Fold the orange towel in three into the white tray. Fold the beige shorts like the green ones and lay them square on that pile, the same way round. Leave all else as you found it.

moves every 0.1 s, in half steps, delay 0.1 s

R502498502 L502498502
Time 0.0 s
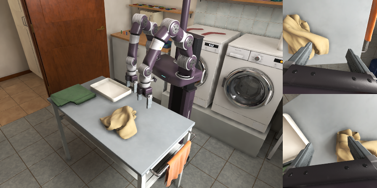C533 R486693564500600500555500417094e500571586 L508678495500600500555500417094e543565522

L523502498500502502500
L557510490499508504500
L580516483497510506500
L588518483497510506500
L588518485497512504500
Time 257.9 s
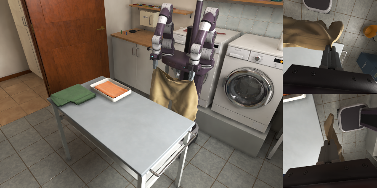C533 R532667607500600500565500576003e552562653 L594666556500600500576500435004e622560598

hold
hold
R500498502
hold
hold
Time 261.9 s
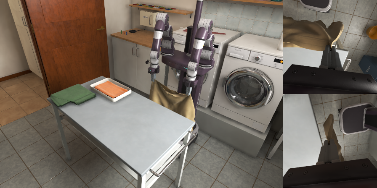C533 R530698606500600501565499576003e542576633 L593698554500600501576500435004e608575577

R491556492 L492556490
R488558488 L488560486498500500500
R483558481 L481558478
R476558474 L476556474
R473550469 L473550469
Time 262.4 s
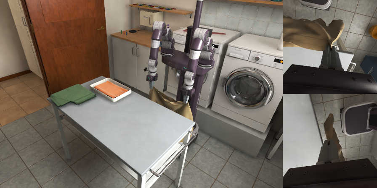C533 R525715601501600501565499576003e535592622 L588715548501600500576500434004e600591565

R469538466 L471538467
R468528464 L470528464
R464522459 L464520459
R461518455 L461518455
R458512450 L458512450
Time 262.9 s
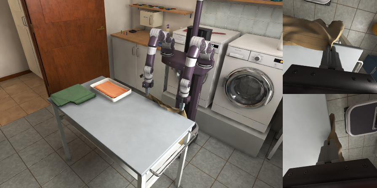C533 R517723592501600501565499576003e531601618 L580723539500600500576500435004e596600561

R456508448 L456508448
R456504450 L458504450
R458502452 L458502452
R456500450 L458502450
R458502450 L458500450
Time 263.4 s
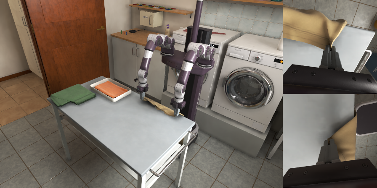C533 R506725579501600501565499576003e527611615 L569725526501600500575500434004e592609559

R458500448495502503500 L458500450
R462500453 L462498453
R473498471 L475498471
R490498490
L500498502
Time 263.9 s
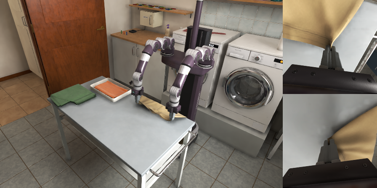C533 R497726568500600500566500575003e524622614 L560726516501600500575500434004e590620557

hold
hold
hold
hold
hold
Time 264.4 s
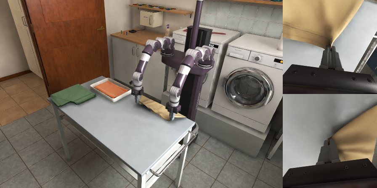C533 R497726569500600499566501575003e524622614 L560726516500600500575500434004e590620557

hold
hold
hold
hold
hold
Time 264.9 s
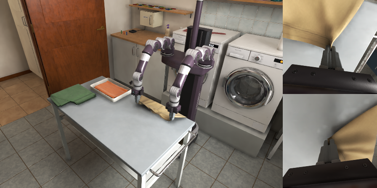C533 R497726569500600499566501575003e524622614 L560726516500600500575500434004e590620557

hold
hold
hold
hold
hold
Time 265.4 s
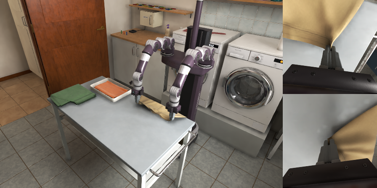C533 R497726569500600499566501575003e524622614 L560726516500600500575500434004e590620557

hold
hold
hold
hold
hold
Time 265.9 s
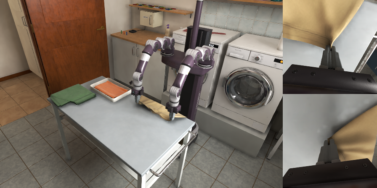C533 R497726569500600499566501575003e524622614 L560726516500600500575500434004e590620557

hold
hold
hold
hold
hold
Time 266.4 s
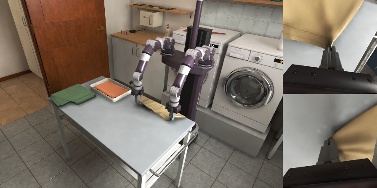C533 R497726569500600499566501575003e524622614 L560726516500600500575500434004e590620557

hold
hold
hold
hold
hold
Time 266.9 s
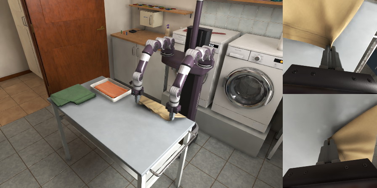C533 R497726569500600499566501575003e524622614 L560726516500600500575500434004e590620557

hold
hold
hold
hold
hold
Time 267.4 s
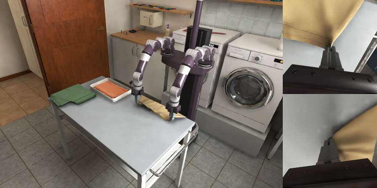C533 R497726569500600499566501575003e524622614 L560726516500600500575500434004e590620557

hold
hold
hold
hold
hold
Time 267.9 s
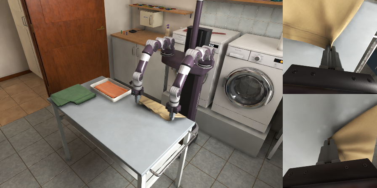C533 R497726569500600499566501575003e524622614 L560726516500600500575500434004e590620557

B501500500
B506500500
B514500500
B523500500
B532500499
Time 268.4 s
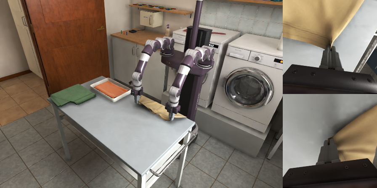C533 R495725566499600499566501575003e522622612 L558725513500600500575500434004e588620555

B540500499
B546499499
B553499499
B558500499
B560500499
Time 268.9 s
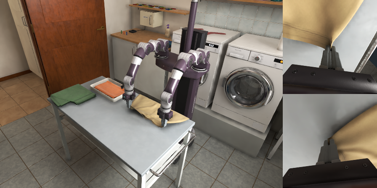C533 R479725549500600499566501575003e508622596 L542725496500600500575500434004e574620539

B561500499
B561500499
B561500499
B558499499
B554499499
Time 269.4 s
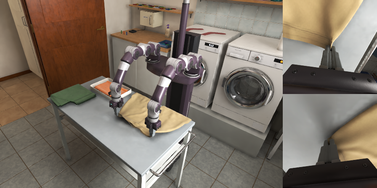C533 R458726525500600499566501575003e488622572 L521726472500600500575500434004e553620515

B548500499
B541500499
R503494505500500500500 B534500500
B526500500
B517500500
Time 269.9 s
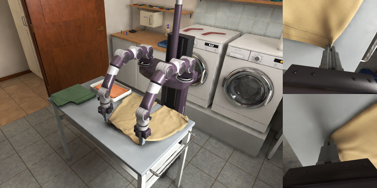C533 R443726509500600500567500575003e472622555 L505726455500600500575500434004e537619497

hold
hold
R503496505
L502498502
hold
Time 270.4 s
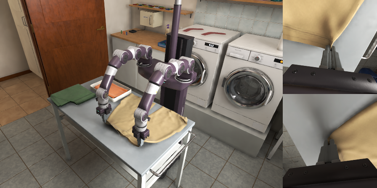C533 R441725507500600499567501575003e469622551 L504725454500600500575500434004e534620494

hold
hold
hold
R498504500 L500502500
R495512495 L497510493
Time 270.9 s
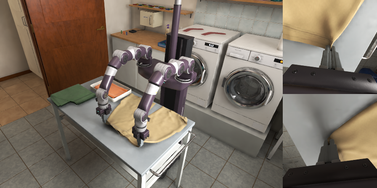C533 R441726507500600500567500575003e469622551 L504726453500600500575500434004e534620494

R491518492500498500500 L493516491
R491516492 L493516491500498500500
R491516494 L495514491
R493514495 L497512493
R494508497 L497506495
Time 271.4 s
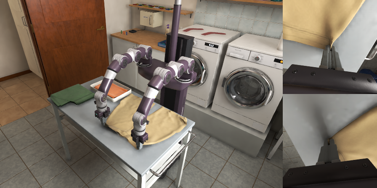C533 R439730504500600500566500575003e468629551 L502730451500600500575500434004e534626493

hold
hold
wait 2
R502500502500498500531 L502500502500500500527
hold
hold
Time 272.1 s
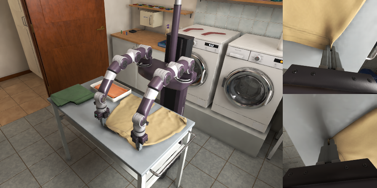C533 R438731504500600500566500575006e468631551 L502731450500600500575500434018e534628493

hold
hold
hold
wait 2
R495468495500500500506 L507466497500500502505
R488440488 L514436492500500502506
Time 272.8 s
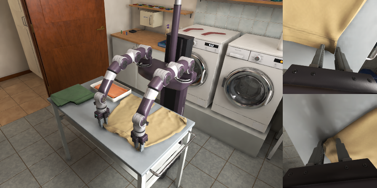C533 R438731504500600500565500576034e468631551 L502731450500600500575500434031e534628493

R489426494500490500500 L516420501498506500500
R492432509500480500500 L515424517500514498500
R491434519500476500500 L518426536500516500500
R488438524500476500500 L524430549500516500503
R487442526500474500500 L530436558500518498500
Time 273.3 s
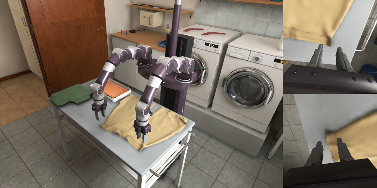C533 R435714504500600500555500584040e467620553 L506712453499600499569500428040e537610495

R490448525500474500500 L532442562502518498500
R493458519500476500500 L532456562502520498500
R497466516502478500500 L530468560502524498500
R500470512502478500500 L528476562502528498500
R500472510500480500500 L526478563502530500500
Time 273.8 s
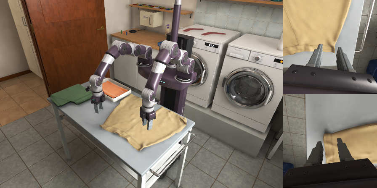C533 R433703509500600500535500594040e467608557 L514700468500600499555500416040e541591504

R500476510500480500500 L525480567502532500500
R502476511500480500500 L526480572502532498500
R502478511500480500500 L524482573500532498500
R503480509500480500500 L523486575500532500500
R503484509500480500500 L525488577502532500500
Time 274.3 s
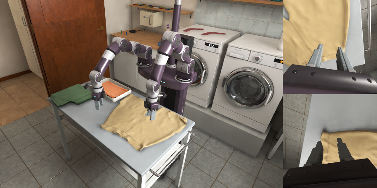C533 R433697511500600500517500599040e468603559 L520696485500600499529499404040e545580513

R503486509500480500500 L524490581502532500500
R503490507500480500500 L524492583502530500500
R505492507500480500500 L524494581502528498500
L515496553500518498500
R502498502500496500500 L506498521
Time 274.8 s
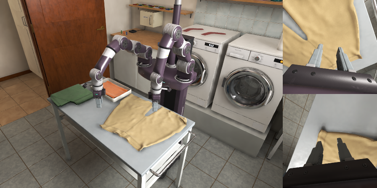C533 R434694513500600500499500600040e468600561 L527694505500600500503500400040e547573523

L502500502502502500500
hold
hold
B500500501
B500500507
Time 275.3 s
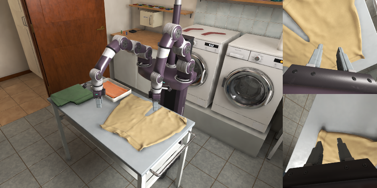C533 R434694513500600500498500600040e468600560 L527694506500600500501500400040e547572524

B500499518
B499498532
B499497546
B499496557
B499496566
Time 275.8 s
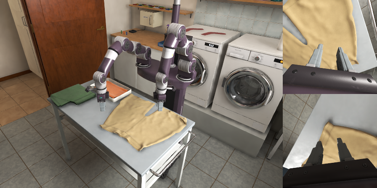C533 R443694501500600500488500599040e471600554 L537694504500600500512500401040e553572525

B499496572
B499496577
B499495579
B499495578
B499496573
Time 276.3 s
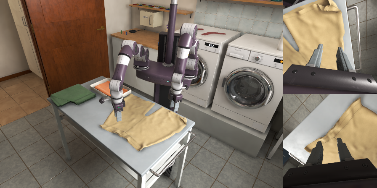C533 R472694477500600500462500593040e485600535 L561694505500600500538500408040e571572528

B499496568
B499496558
B499497548
B499498535
B500499521
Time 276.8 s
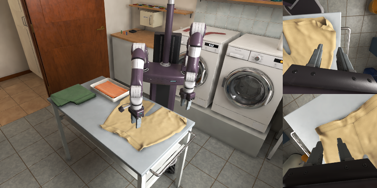C533 R499694463500600500443500582040e500600523 L580694510500600500557500418040e585572535

hold
hold
R500498502
hold
hold
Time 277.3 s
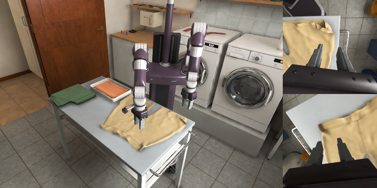C533 R502694462500600500441500581040e502600521 L582694510500600500559500419040e587572536

hold
R502512498500498500500 L493512505500486500500
R503524494500496500500 L486524508500472500500
R503532492500496500500 L484530509500464500500
R502530490500496500503 L482530509500464500500
R503530492500496500500 L484530509500464500500
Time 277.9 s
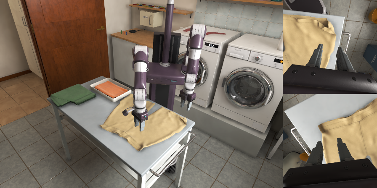C533 R502699461500600500440500580040e503604519 L580698511500600500571500430040e585575534

R503528492498496500500 L484530511500466500500
R503530492498496500500 L484530511498466500500
R503530492500496500500 L484530509498464500500
R503530492500496500500 L484528509500464500500
R503530492500496500500 L484528509500464500500
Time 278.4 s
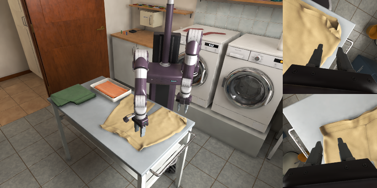C533 R503707458500600500437500577043e503612516 L575707513500600500590500456040e580581528

R503530492498496500500 L482530509500466500500
R503528492498496500503 L484530509500466500500
R503528492498496500500 L484530509498466500500
R503530492500496500500 L484528509498464500500
R503530492500496500500 L484528507500466500500
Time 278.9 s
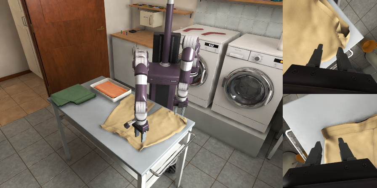C533 R504715455500600500434500575046e503620514 L571715515500600500599500486040e574589524

R503528492 L484526507500468500500
R503516496498498500500e499524496 L489516504500480500500e496520511
hold
L500496502
L502496502500500500500
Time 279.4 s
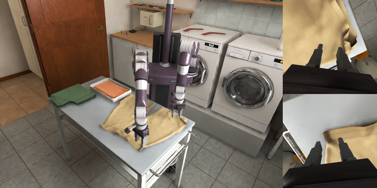C533 R504721454500600500432500573046e504627513 L568721517500600500600500508040e571594524

hold
hold
R500498502
hold
R500504502 L500506502
R502514500500498500500 L500516502
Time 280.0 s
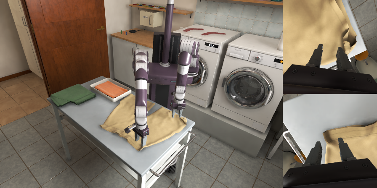C533 R504721454500600500432500573046e504627513 L568721517500600500600500508040e571594524

R502522500 L497524504
R502524500500498500500 L497526504
R502524500500496500500 L499526504
R504524503e500524498 L499524504e506528511
R504522503 L499522504e504526511
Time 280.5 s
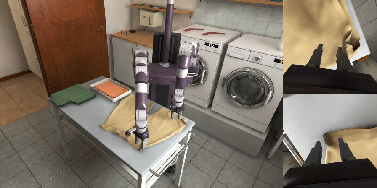C533 R504726453500600501431500572046e504633512 L568727517501600500600499508040e570600524

R502522500498498502500e500516500 L501522504e505524507
R502522502 L510518504
R502514500 L518508503
R502510500 L524504504
R500506502 L528502505
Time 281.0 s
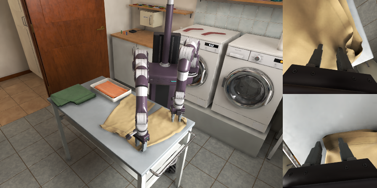C533 R505732453500600500430500571046e504638512 L569732518500600500600500508040e572605525

R500504502500500500500 L527500507
L527500507
R499504504 L528500505
R500506502 L528500505
L528498505
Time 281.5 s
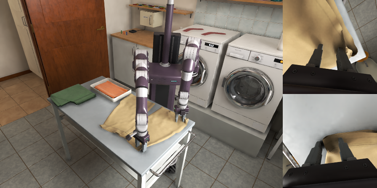C533 R505733453500600500430500571046e504640512 L576733518500600500600500508040e579606526

R499508504 L527500507
Re500508500 L527500507e526502513
L526500504e524502512
L526498504e524500504
Re498506502 L526498504500500500500e522500500
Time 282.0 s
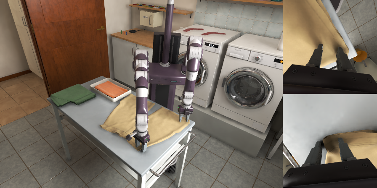C533 R505733453499600500430499571046e504641512 L584732519500600500600500508040e587606528

L527500507e522500500
Re498506502 L527500507e523500498
L521500506e517500497
hold
hold
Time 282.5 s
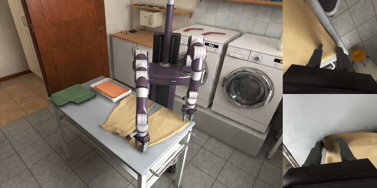C533 R505733453499600500430499571046e504641512 L590732519500600500600500508040e591606529

hold
hold
hold
L500498498
hold
